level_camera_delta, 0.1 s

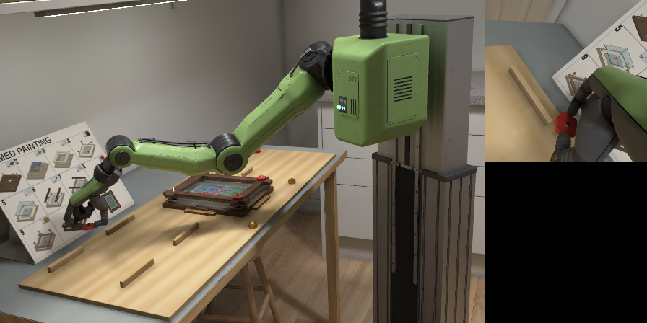R -438 577 1349, 0 100 0, -100 0 -3, 15, tips 17 25 106, 17 67 108, 6 44 67, -10 40 59. Base. Camera 648, -2 30 95, 100 7 0

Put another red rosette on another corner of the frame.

R525464486500497500485t500502499i501496499m500500498r500501499 B500500500
